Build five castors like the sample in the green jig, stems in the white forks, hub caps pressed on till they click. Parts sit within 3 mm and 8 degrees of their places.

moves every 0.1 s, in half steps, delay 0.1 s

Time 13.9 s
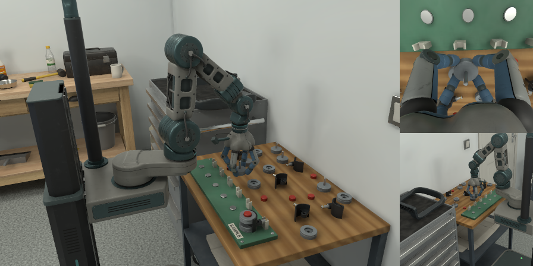C523 R531660541500600500547500588043t500469656i530500656m500532657r467500657e485544519

R474492397500504500500e463498415
R476494399500506502500e467500416
R476500399500506502500e470502420
R476506399e473500431
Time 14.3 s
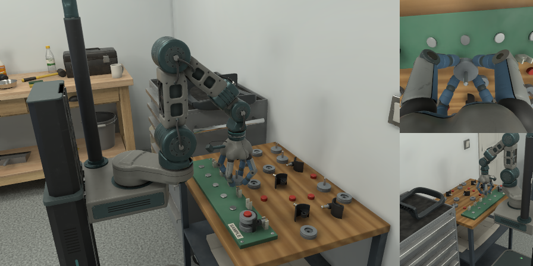C523 R525658517500600500550500586043t500469656i530500656m500532657r467500657e476544501

R479516407500504500500e484500447
R482526422e497502459
R488532449e512504474
R494530473e520504487
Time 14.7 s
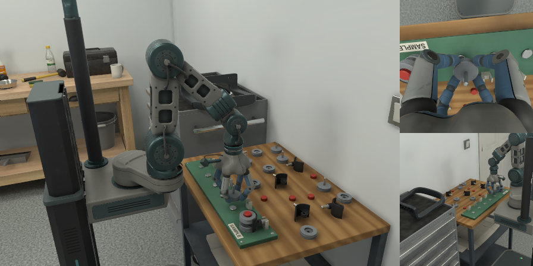C523 R521662499500600501552499585043t500469656i530500656m500532657r467500657e473544489

R497518491e515504496
hold
R500500500
hold
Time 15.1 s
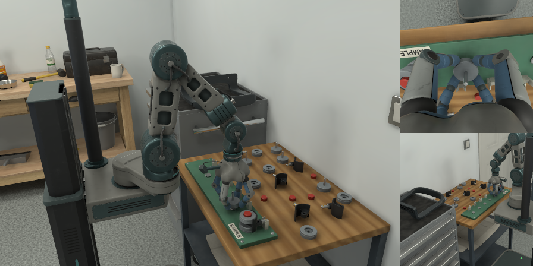C523 R520666496500600500552500585043t500469656i530500656m500532657r467500657e476545487

hold
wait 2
R500504502500500498500
R502508502
R502510502
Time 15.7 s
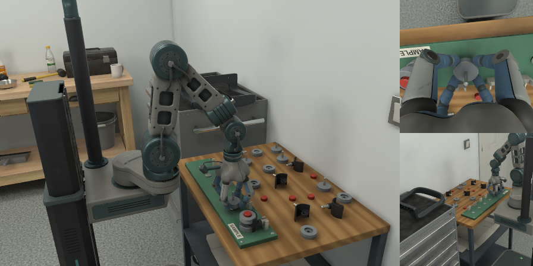C523 R521666497501600500552499585043t500469656i530500656m500532657r467500657e476545487

R502510500
R500512500e507504495
R500512500e507506493
R498510500
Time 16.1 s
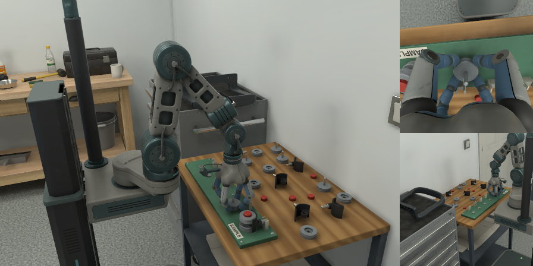C523 R521668497501600500552499585043t500469656i530500656m500532657r467500657e478546487

R500508500500502498500
hold
R500500500500500500500
Ri485500494m500482493r518500493
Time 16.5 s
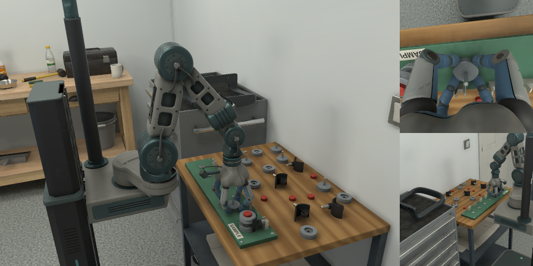C523 R521670497502600500553499585043t500469656i530500656m500532657r467500657e479546487

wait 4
Ri486500494m500483493r517500493
Rt500505498i493500497m500492497r508500497
Rt500499500i501500500m500501500r499500500
Rt500498500i502500500m500502500r498500500
Rt500496500i504500500m500504500r496500500
Rt500493500i508500500m500507500r494500500
Rt500492501i509500501m500507500r493500500
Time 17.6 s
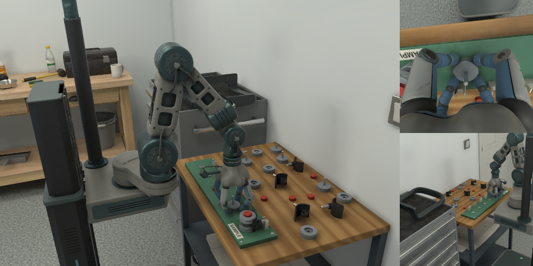C523 R521670497501600500553499585050t500466656i533500656m500535657r464500657e479546487

Rt500493501i506500501m500505500
Rt500495501m500502500r498500500
R500488500t500496501i502500500
R500470502t500499500i499500500m500499500
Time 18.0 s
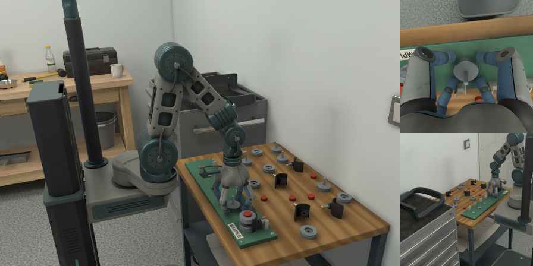C523 R521670497501600500553499585062t500459657i539500657m500541657r459500657e479546487

R507446509t500505499i494500499m500494499r506500499e454494482
R517426523t500509498i488500497m500488497r512500497e452496482
R529426543t500502500i497500500m500497500r503500500
R546440566t500498501i505500501m500505501r496500501
